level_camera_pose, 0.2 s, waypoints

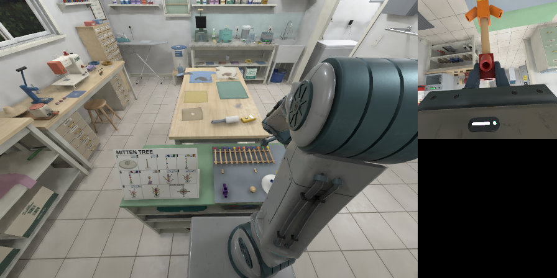R 390 468 370, 71 70 -5, 8 -1 100, 26. Base. Camera 1604, 0 72 69, 100 0 0
R598617343571570495508499600026 B500500500

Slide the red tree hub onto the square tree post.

R598619343571570494508500600000
